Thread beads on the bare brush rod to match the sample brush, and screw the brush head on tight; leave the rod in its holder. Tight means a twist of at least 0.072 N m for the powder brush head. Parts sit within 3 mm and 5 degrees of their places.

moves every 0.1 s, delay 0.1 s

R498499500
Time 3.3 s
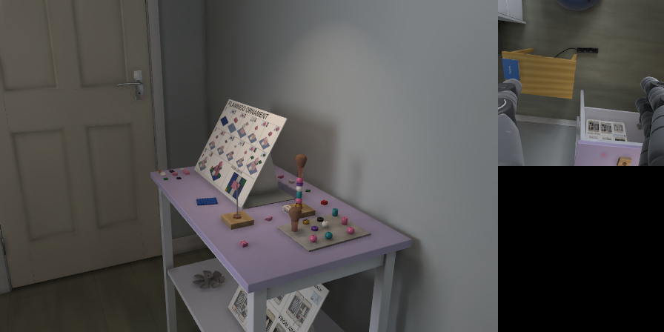C518 R401545383500600500451500587152t500408677i515590678m485590678e429459277

B500501500
B502504498
B504509496
B505514495
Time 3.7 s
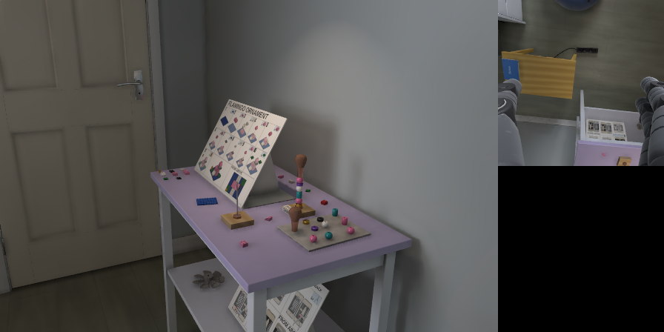C518 R401545384500600501451500587152t500408677i515590678m485590678e428459278

B507518494
R498499501 B509522492
B511527490
B512531488
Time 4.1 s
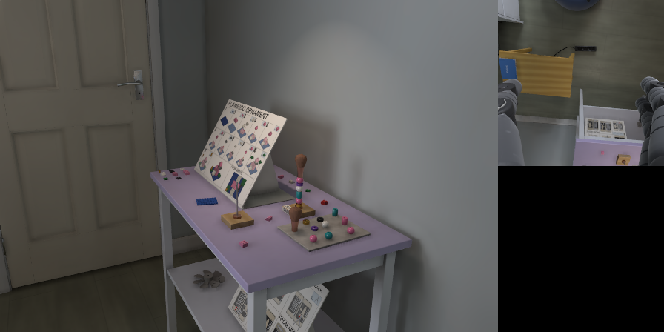C518 R401545391500600500453500588152t500408677i515590678m485590678e426459285

B514535486
B516539485
B517543484
B518546483
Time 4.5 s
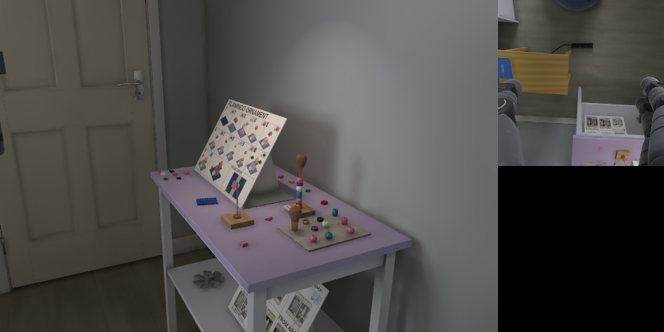C518 R403545404500600500457500590152t500408677i515590678m485590678e423459296

B520550482
B522553480
B523556479
B524559478
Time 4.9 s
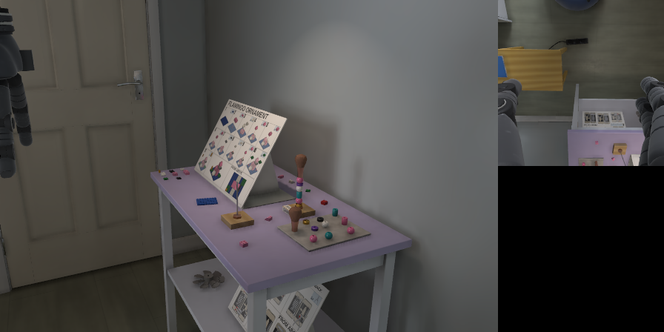C518 R406545420500600500462500593152t500408677i515590678m485590678e420459312

B525561477
B526563476
B527565475
R499499501 B527566475
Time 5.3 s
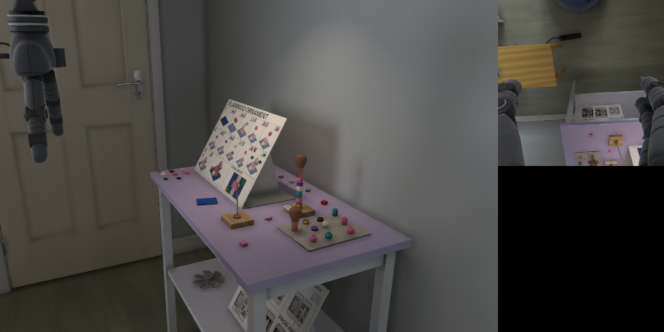C518 R412545440500600500469500595152t500408677i515590678m485590678e418459331

B528568475
B529569474
B529570473
B529571473
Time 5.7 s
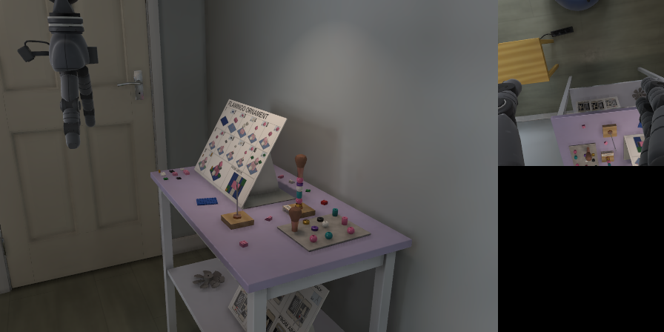C518 R419545461500600500477500597152t500408677i515590678m485590678e417459352

B529571473
B529570474
B529570474
B528569474
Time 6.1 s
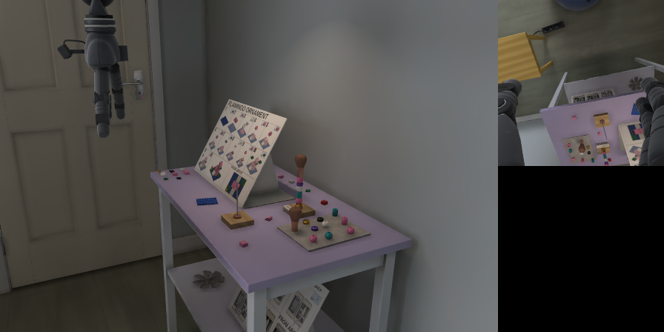C518 R428545483500600500484500599152t500408677i515590678m485590678e417459374

B528568474
B528567475
B527566475
B526564476
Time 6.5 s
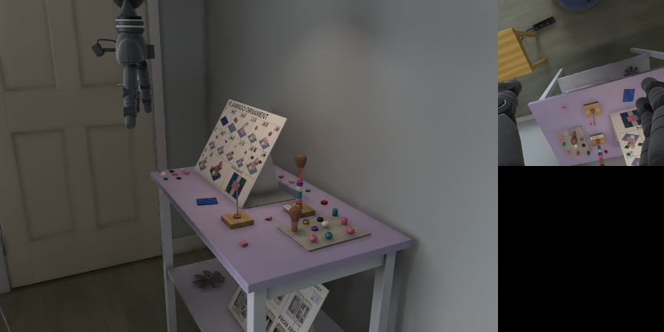C518 R438545502500600500492500600152t500408677i515590678m485590678e419459394

B525561477
B524559478
B523556479
B522554479
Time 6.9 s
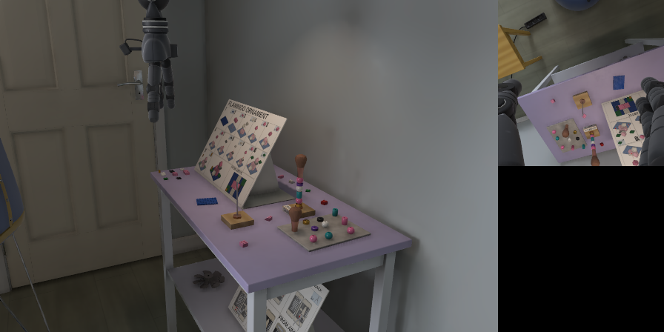C518 R448545518500600500499500600152t500408677i515590678m485590678e422459412

B521551481
B520547482
B518544483
B516540485
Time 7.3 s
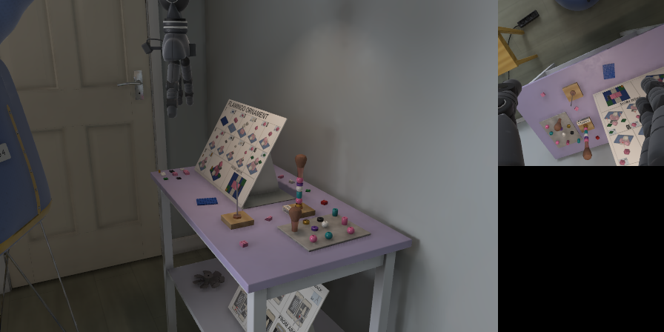C518 R457545530500600500504500600152t500408677i515590678m485590678e424459423

B514536487
B513532488
B511528489
B509524491
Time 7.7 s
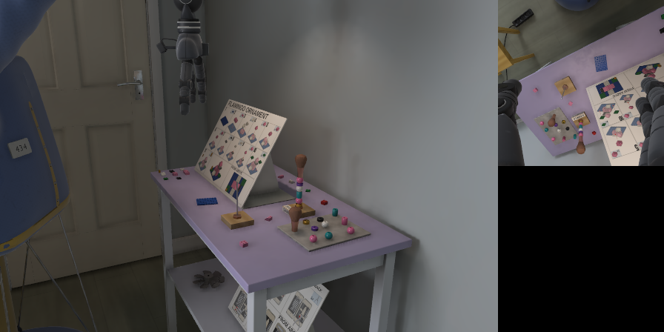C518 R464545539500600500508500600152t500408677i515590678m485590678e428459436

B508519493
B506515494
B504511496
B502506498
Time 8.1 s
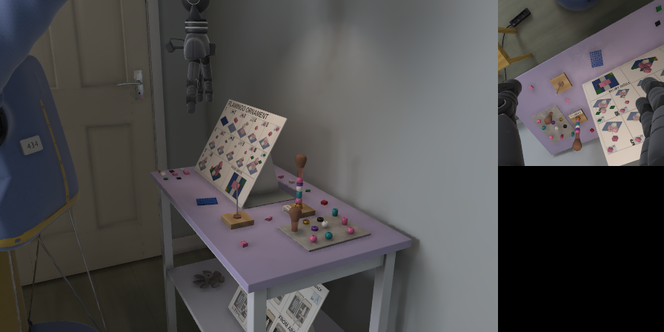C518 R467545543500600500510500600152t500408677i515590678m485590678e429459440

hold
hold
hold
hold
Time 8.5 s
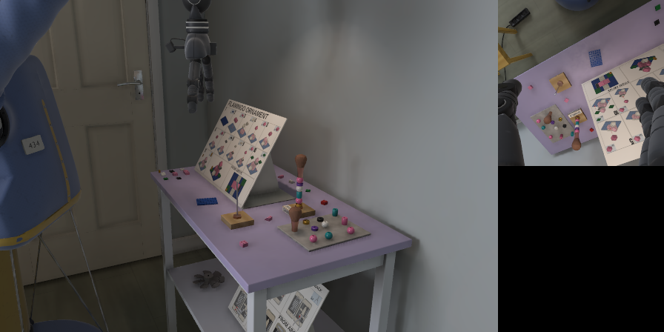C518 R468545543500600500510500600152t500408677i515590678m485590678e429459441

hold
hold
hold
hold
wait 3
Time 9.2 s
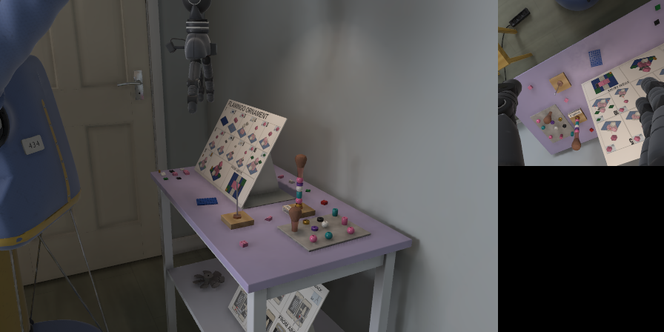C518 R468545544500600500510500600152t500408677i515590678m485590678e429459441

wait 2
R507504498500495500500t500503500i500497500m500497500e496496499
R516511494500489500500t500512500i500489500m500489500e490490501
R525517491500482500500i500488500m500488500e484483504
R532521488500477500500t500510499i500490499m500490499e483480509
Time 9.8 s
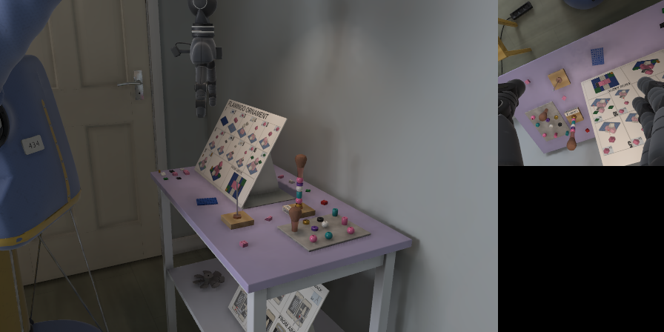C518 R474550541500600500494500600139t500418677i515580679m485580679e425454442

R535523487500475499500t500508499i500490499m500490499e493490507
R536524486501475499500t500507500i500489500m500489500e505504503
R537525485501475499500t500506500i500488500m500488500e511510502
R537525485500474499500t500506500i500488500m500488500e514513502
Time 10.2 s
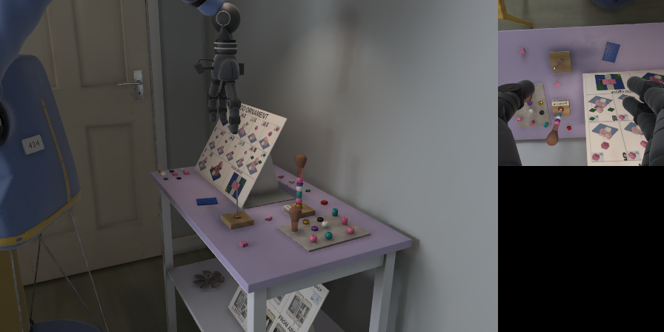C518 R490561534499600500458500591117t500427677i515567678m485567678e425453446

R536524487500475499500t500507500i500488500m500488500e518517501
R536524487500475499500t500508500i500488500m500488500
R536525486500474499500t500508500i500488500m500488500
R536525486500474498500t500509500i500488496m500488496
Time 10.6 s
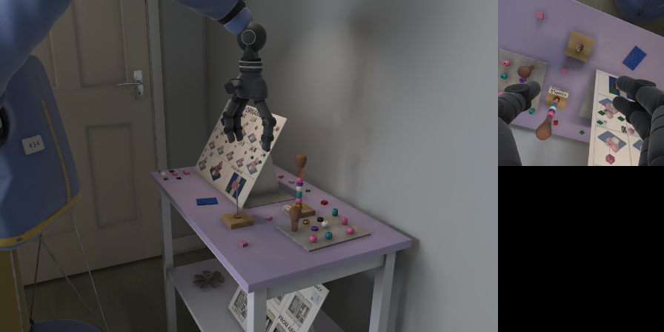C518 R506572528499600500427499568094t500436677i515552678m485552678e432459448

R536525486500475498500t500509500i500488491m500488491
R536524487500475499500t500510500i500487484m500487484e514512512
R536524487500475499500t500509500i500488486m500488486e518518509
R535523487500475499500t500511493i500489491m500489491e521526503
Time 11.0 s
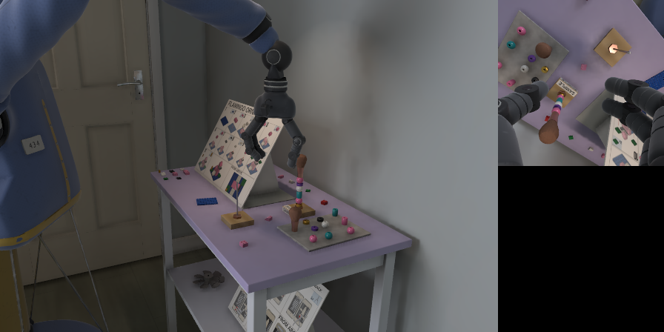C518 R522582521499600500407499536064t500448677i515535663m485535663e439465453

R531522488500478499500t500512489i500490497m500490497e523531498
R525518490500483499500t500512485i500489500m500489500e518526499
R518511493500488499500t500512488i500495500m500495500e513519500
R511506497500491499500t500510493i500495500m500495500e509514501
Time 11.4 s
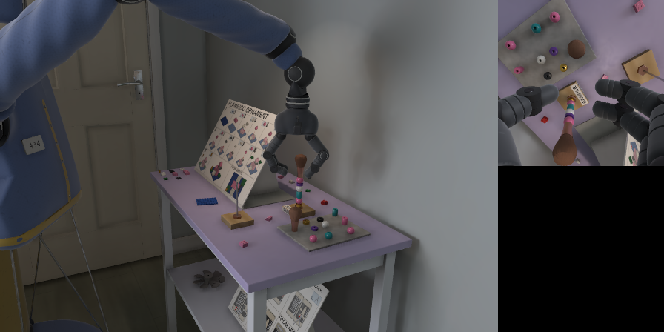C518 R533591516499600500401499510037t500464662i515523660m485523660e446475453

R505502499t500507497
Rt500505500
R499499501t500505500
Rt500503500
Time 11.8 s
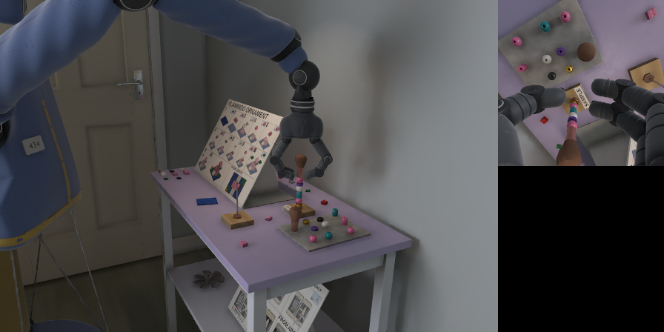C518 R535592515500600500400500506026t500472659i515521660m485521660e447476452

Rt500504499i500498499m500498499
Rt500504500i500499500m500499500
R499498502t500503499i500498499m500498499
Rt500504498i500497499m500497499
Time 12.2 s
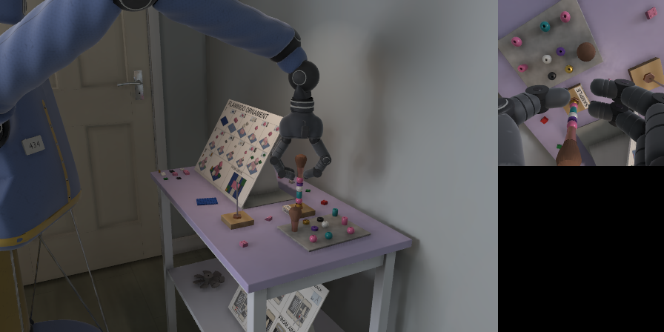C518 R535592516500600500400500506021t500477658i515520660m485520660e447476453

Rt500501500i500501500m500501500
hold
hold
R498487501
R499474501
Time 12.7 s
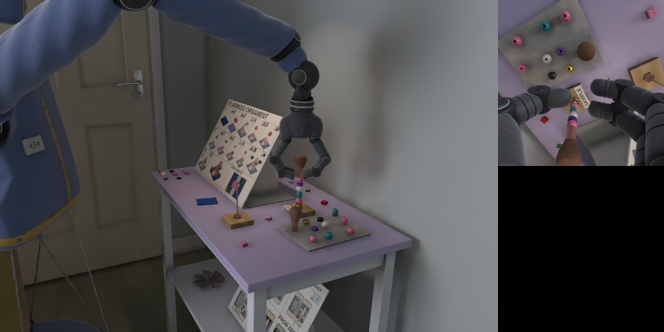C518 R535590516500600500400500506020t500478658i515520660m485520660e446475453

R503461502
R507460502
R514484501500501500500
R519518501
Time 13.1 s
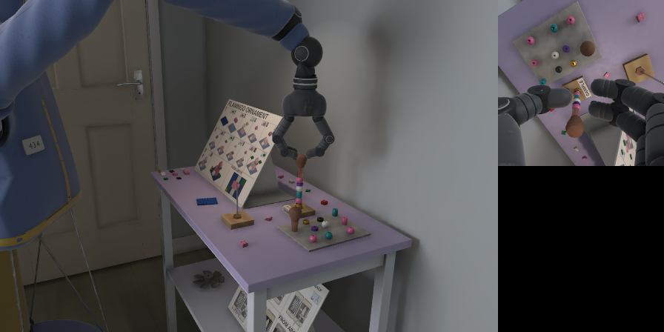C518 R537576516500600500400500506020t500478658i515521660m485521660e443470456

R514542500499501500500
R505550501e518527498
R499552501e516528493
R497550501
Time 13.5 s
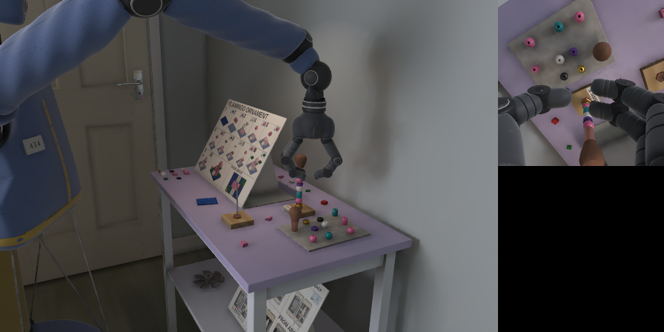C518 R542597516500600499400500508020t500478658i515521660m485521660e451481457

R498545501e518537488
R499536501e516535488
R499526500
R498516501
